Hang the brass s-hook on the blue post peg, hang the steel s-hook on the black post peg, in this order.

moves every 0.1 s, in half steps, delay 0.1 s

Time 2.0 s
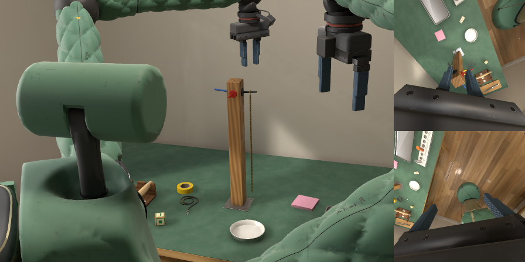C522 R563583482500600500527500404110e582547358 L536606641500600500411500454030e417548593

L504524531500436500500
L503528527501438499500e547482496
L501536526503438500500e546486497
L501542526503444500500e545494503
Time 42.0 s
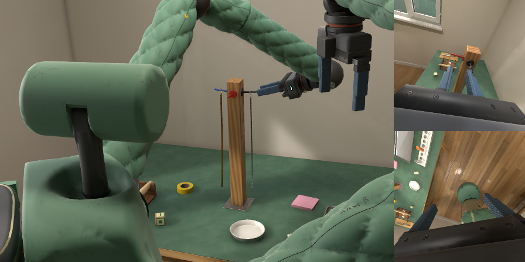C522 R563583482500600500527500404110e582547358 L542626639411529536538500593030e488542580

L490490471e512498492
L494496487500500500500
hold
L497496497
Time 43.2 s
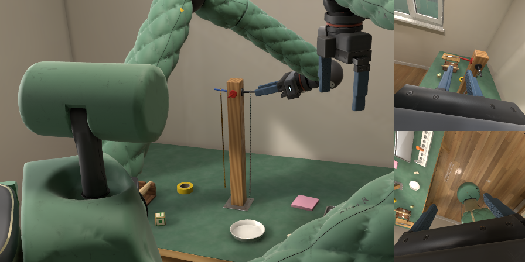C522 R563583482500600500527500404110e582547359 L540625633412529536538500592030e487539577

hold
hold
hold
hold
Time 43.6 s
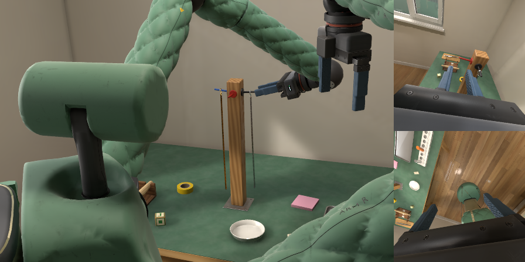C522 R563583482500600500527500404110e582547359 L540624633412529536538500592030e487539577

hold
hold
hold
hold
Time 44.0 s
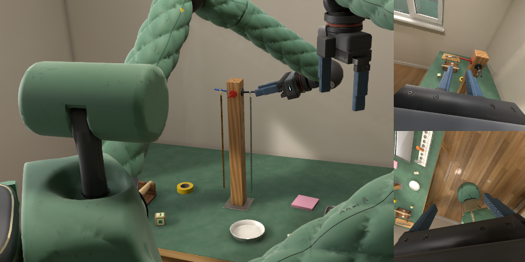C522 R563583482500600500527500404110e582547359 L540625633412529536538500592030e487539577

hold
hold
hold
hold
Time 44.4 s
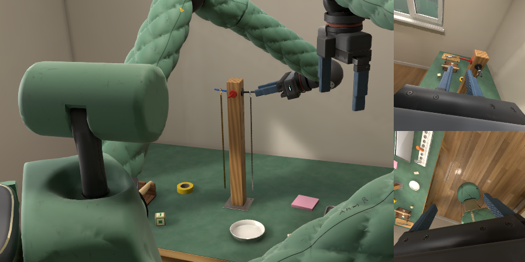C522 R563583482500600500527500404110e582547359 L540625633412529536538500592030e487539577

hold
hold
hold
hold
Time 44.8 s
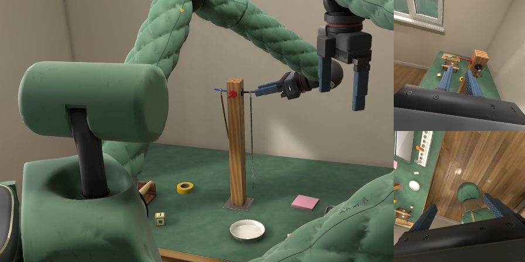C522 R563583482500600500527500404110e582547359 L540625633412529536538500592030e487539577

hold
hold
hold
hold
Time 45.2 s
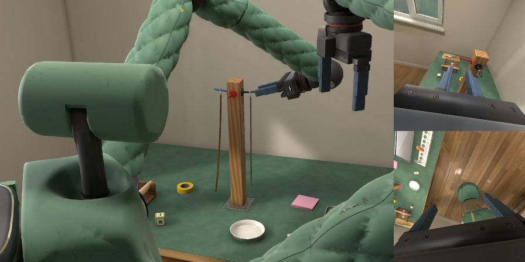C522 R563583482500600500527500404110e582547359 L540625633412529536538500592030e487539577

done
